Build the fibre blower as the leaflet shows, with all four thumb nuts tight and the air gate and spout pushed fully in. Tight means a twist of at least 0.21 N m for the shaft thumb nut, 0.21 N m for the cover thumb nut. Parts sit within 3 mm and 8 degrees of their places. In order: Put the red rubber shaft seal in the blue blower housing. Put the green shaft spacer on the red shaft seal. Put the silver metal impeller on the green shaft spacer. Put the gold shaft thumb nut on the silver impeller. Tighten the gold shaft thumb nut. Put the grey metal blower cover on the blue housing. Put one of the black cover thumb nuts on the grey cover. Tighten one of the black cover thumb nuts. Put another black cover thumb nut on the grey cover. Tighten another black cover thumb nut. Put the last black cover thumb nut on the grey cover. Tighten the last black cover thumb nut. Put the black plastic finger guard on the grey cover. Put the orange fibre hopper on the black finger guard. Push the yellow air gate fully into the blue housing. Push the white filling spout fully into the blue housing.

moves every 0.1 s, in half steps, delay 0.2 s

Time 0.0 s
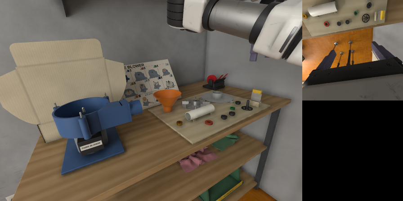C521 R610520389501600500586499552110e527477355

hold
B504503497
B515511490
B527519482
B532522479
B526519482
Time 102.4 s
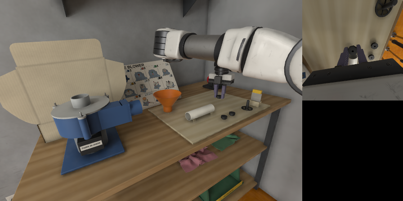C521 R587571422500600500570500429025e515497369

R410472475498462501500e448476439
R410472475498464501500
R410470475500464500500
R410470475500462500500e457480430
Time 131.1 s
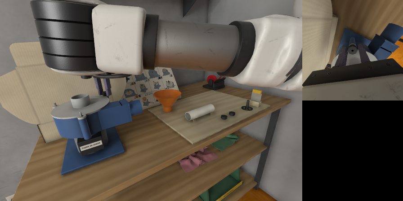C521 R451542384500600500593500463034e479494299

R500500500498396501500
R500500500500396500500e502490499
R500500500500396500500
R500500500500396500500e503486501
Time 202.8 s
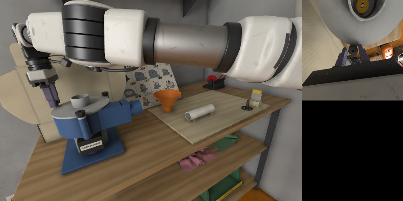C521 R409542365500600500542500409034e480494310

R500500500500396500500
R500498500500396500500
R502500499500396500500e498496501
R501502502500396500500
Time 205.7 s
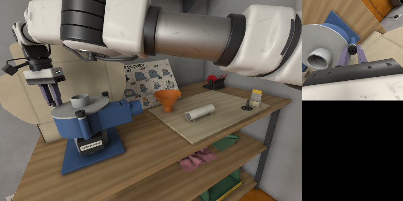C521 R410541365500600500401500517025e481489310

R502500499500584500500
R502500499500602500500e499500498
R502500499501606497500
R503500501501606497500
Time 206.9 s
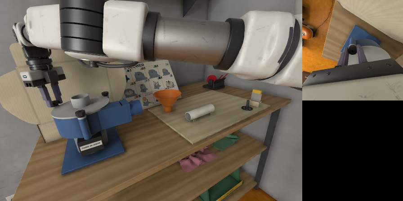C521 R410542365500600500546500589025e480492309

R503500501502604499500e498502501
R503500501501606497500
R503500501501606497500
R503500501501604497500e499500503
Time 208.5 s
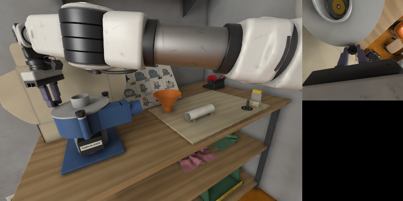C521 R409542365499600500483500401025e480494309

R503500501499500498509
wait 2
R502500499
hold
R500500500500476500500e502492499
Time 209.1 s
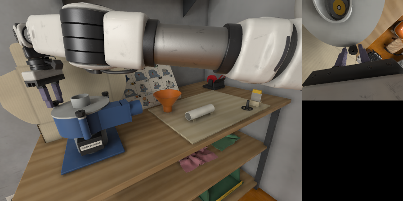C521 R410542365500600500482500402034e480494309

R500500500500434500500
R500498500500404500500
R499500498500396500500e500496500
R500500500498396501500
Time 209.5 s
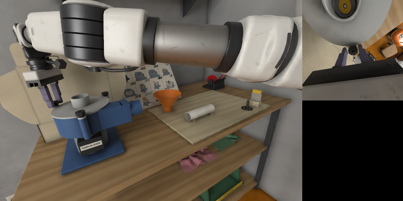C521 R410542365500600500505500400034e480493309

R500500500498396501500
R501500502500396500500e500496500
R500500500500394500500
R500500500500394500500
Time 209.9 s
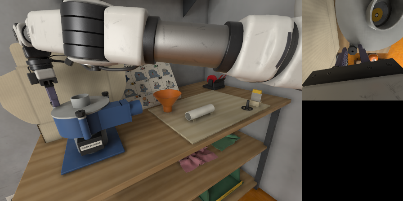C521 R410542365500600500580500440034e480493309

R500502500500396500500e500496500
R500500500498396501500
R500498500498396501500
R500500500500396500500e499496503
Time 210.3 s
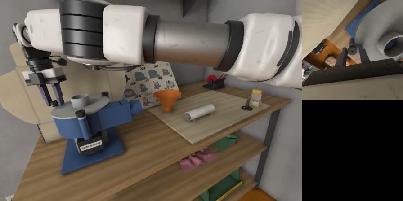C521 R410542365500600500600500505034e480492309

R500500500500396500500
R500500500500394500500
R500500500500394500500e501496502
R499500498499396498500
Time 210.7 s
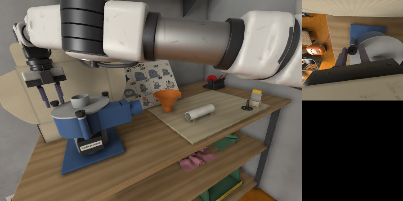C521 R410542365500600500568500574034e481492309

R500498500500396500500
R500500500500396500500e500494500
R500500500498396501500
R501500502498396501500
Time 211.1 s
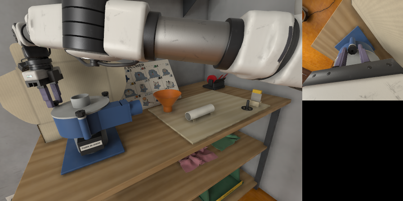C521 R410542365500600500495500600034e481491309

R500502500500396500500e502494499
R499500498500394500500
R500498500500394500500
R501500502500420500500
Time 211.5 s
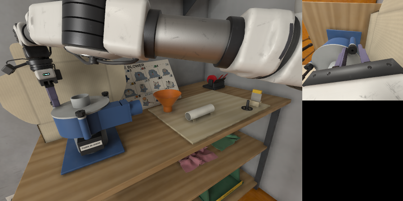C521 R410542365500600500426500568034e481490310

R500502500500462500500
R501500497500490500500
hold
R500498500500500500466
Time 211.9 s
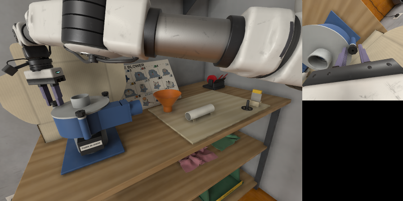C521 R410542365500600500402500518034e481490310

hold
hold
hold
hold
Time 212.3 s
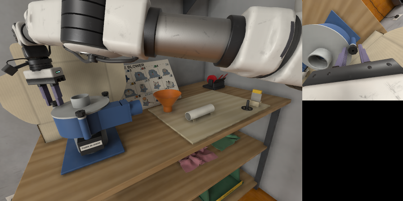C521 R410541365500600500401500517034e481490310

hold
R502500499500524500500
R502500499500566500500e499498498
R502500499499594498500
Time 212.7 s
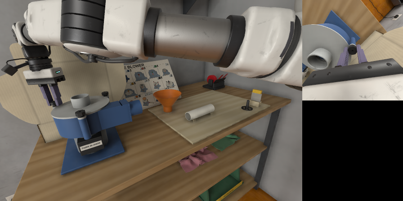C521 R410542365500600500401500517025e481490310

R502500499500604500500
R503500501502606499500e499502498
R502500499501606497500
R502500499500606500500
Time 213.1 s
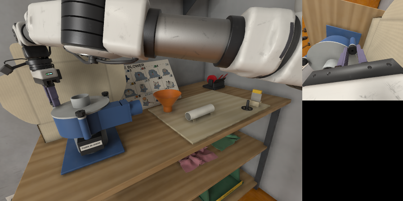C521 R410542365499600500429500570025e481490309

R503500501500604500500e497502499
R503500501501604497500
R503500501501606497500
R503500501502606499500e499500498
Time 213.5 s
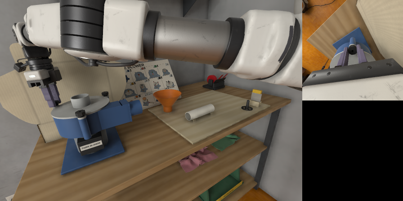C521 R410542365499600500499500600025e481491309

R503500501502604499500
R503500501501604497500
R503500501501604497500
R503500501502604499500e499498498
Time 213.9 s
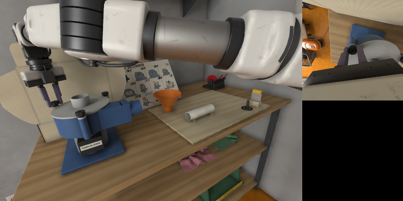C521 R410542365499600500570500571025e481491309

R503500501502606499500
R503500501501606497500
R503500501501604497500
R503500501501604497500e501502502
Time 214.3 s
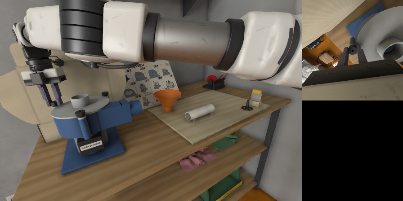C521 R410542365499600500600501500025e480492309

R503500501501604497500
R503500501501606497500
R503500501501606497500e503502501
R503500501501604497500
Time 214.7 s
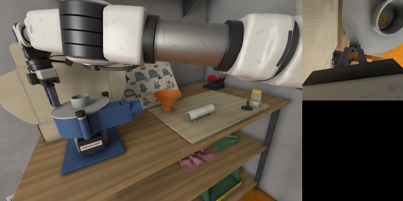C521 R410542365499600500571500430025e480493309

R503500501501604497500
R503500501501582497500
R503500501499540498500
hold
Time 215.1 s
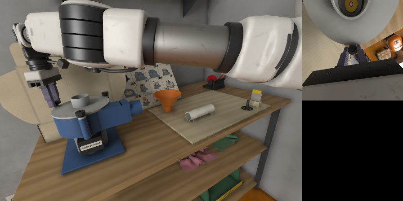C521 R410542365499600500500500400025e480494309

hold
R503500501499500498510
R503500501499500498509
hold
hold
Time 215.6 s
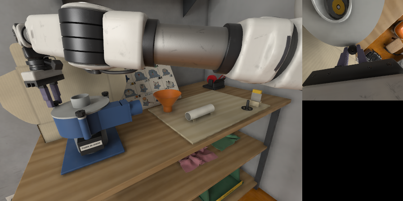C521 R410542365499600500482500402025e480494309

R500500500500490500500
R500500500500456500500e502492499
R499500498500418500500
R500500500500398500500
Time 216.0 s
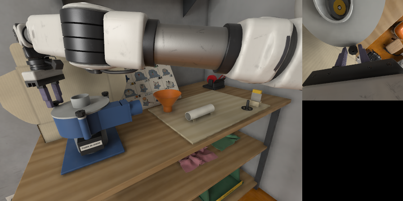C521 R410542365500600500485500401034e480494309

R500502500500394500500e500496500
R500500500500396500500
R500498500500396500500
R502500499499396498500
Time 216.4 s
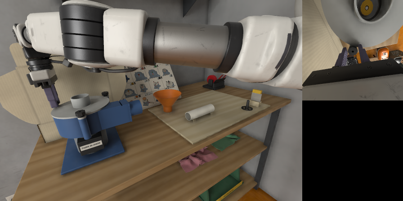C521 R410542365500600500551500414034e480493309

R500500500497394499500e505494504
R500500500498394501500
R500500500498396501500
R500502500500396500500e500496500
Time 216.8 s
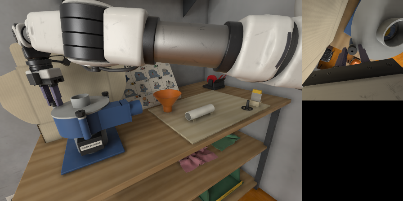C521 R410542365500600500597500476034e480493309

R500500500500396500500
R500498500500396500500
R500500500500396500500e499496503
R500502500498396501500
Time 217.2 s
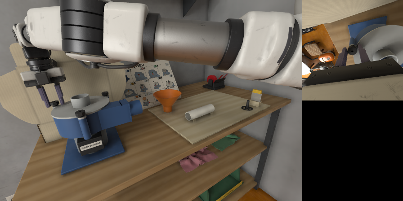C521 R410542365500600500586500551034e480492309

R500500500498394501500
R500500500500394500500e501494502
R500500500500396500500
R500498500500396500500
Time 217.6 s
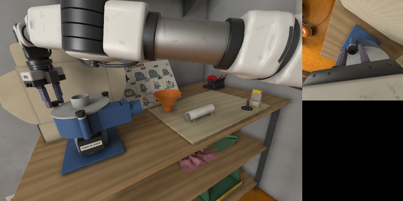C521 R410542365500600500524500597034e481492309

R503500501500396500500
R500500500500396500500e501492502
R500500500500396500500
R500500500498394501500
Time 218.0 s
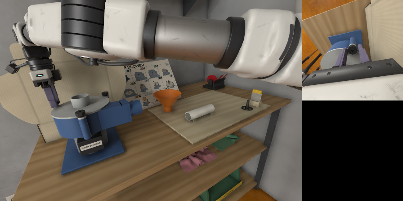C521 R410542365500600500449500586034e481491309

R500500500500402500500
R500500500500440500500
R499500498500478500500
R500500500
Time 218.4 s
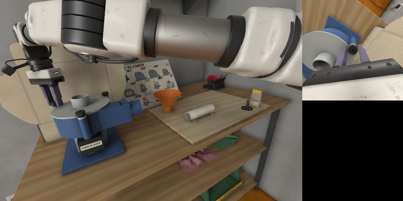C521 R410542365500600500404500526034e481490309

R500500500500500500466
hold
hold
hold
hold
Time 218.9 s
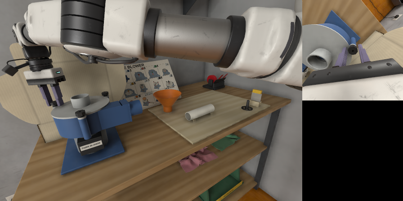C521 R410542365500600500401500517034e481490309

hold
R502500499499508498500e503494505
R502500499500544500500e500494500
R503500501500582500500
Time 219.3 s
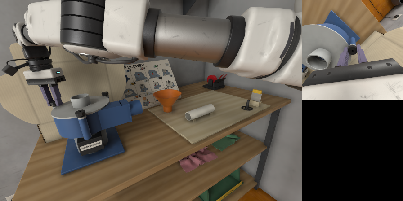C521 R410542365500600500402500517025e481490309

R503500501499602498500
R502500499502606499500e497504499
R502500499502606499500
R502500499500606500500
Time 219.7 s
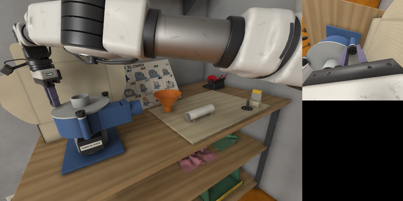C521 R410542365500600500429500570025e481490309

R503500501500606500500e496502502
R503500501501606497500
R503500501501606497500
R503500501502606499500e497502499
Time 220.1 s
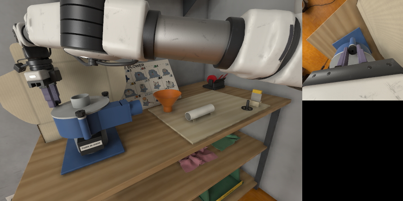C521 R410542365499600500499500600025e481491309

R503500501502606499500
R503500501502606499500
R503500501502608499500e499500498
R503500501501608497500
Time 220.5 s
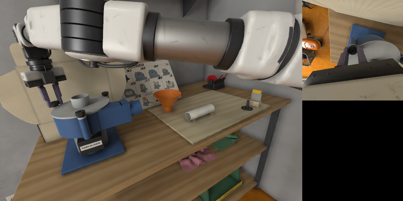C521 R410542365499600500570501572025e480492309

R503500501501606497500
R503500501501606497500
R503500501501606497500e502504499
R503500501501606497500
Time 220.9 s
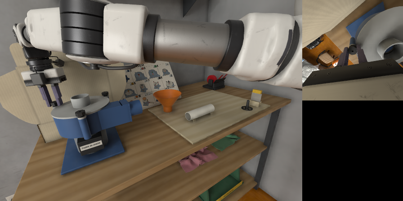C521 R410542365499600500600501501025e480492309

R503500501501606497500
R503500501501606497500e501500502
R503500501501606497500
R503500501501606497500
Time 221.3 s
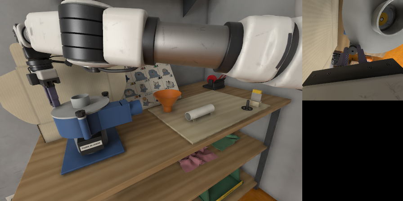C521 R410542365499600500572501430025e480494309

R503500501501606497500
R503500501501600497500e502498504
R503500501499564498500
hold
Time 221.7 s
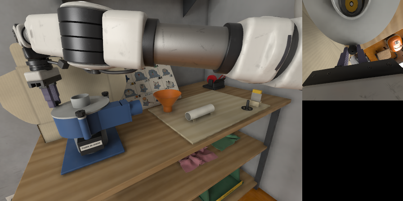C521 R410542365499600500502500400025e480494308

R503500501499504498500
hold
R503500501499500498510
R503500501499500498509
hold
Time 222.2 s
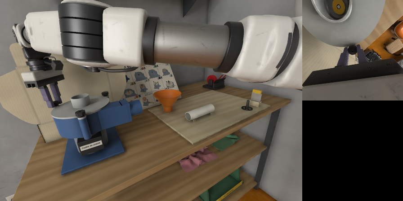C521 R410542365499600500483500401025e480493309

hold
R499500498499494498500
R499500498500456500500
R500500500500418500500
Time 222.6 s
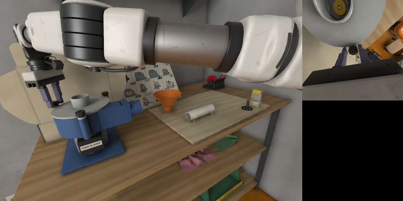C521 R410542365500600500484500401034e480493309

R502500499500400500500
R500500500498396501500e501494502
R500500500498394501500
R500498500500394500500
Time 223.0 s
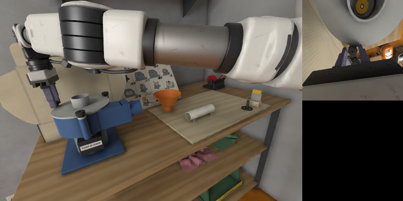C521 R410542365500600500542500409034e480494309

R500500500500396500500e502496499
R500500500500396500500
R501500502500396500500
R500502500499394498500e504496503
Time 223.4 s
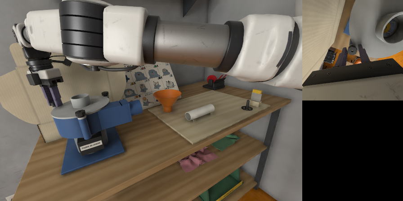C521 R410542365500600500594500466034e480493309

R500502500499394498500
R500500500498396501500
R500500500498396501500
R500500500500396500500e499494503
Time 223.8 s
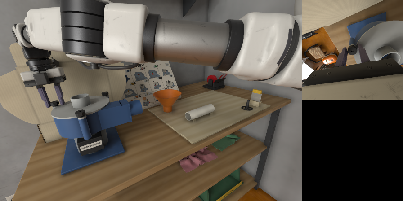C521 R410542365500600500586500551034e480492309

R500500500500396500500
R500498500500396500500
R500500500500396500500e501494502
R500500500500394500500
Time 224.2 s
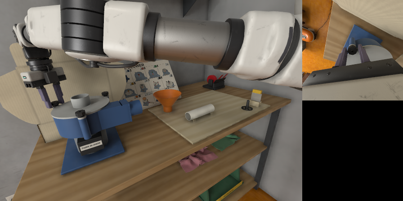C521 R410542365500600500534500594034e481492309

R500498500498394501500
R500500500499396498500e504496503
R500502500500396500500
R500500500498396501500
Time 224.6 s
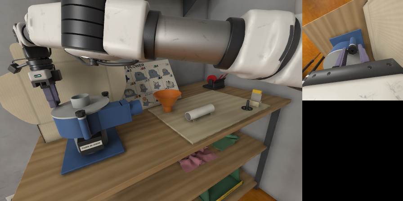C521 R410542365500600500457500590034e481491309

R500500500500396500500
R500500500500402500500e502492499
R500500500500438500500
R500498500500478500500
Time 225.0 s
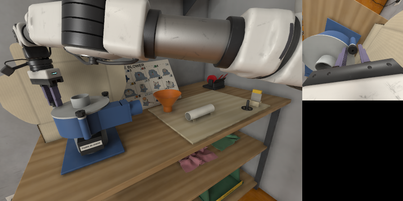C521 R410542365500600500404500526034e481490310

R500500500
R500500500500500500466
hold
hold
hold
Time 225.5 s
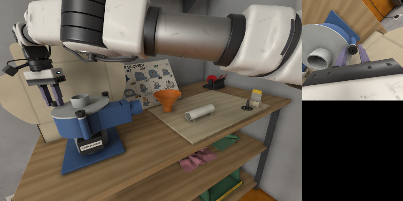C521 R410542365500600500401500517034e481489310

hold
hold
R502500499500508500500
R502500499500544500500
R502500499500584500500
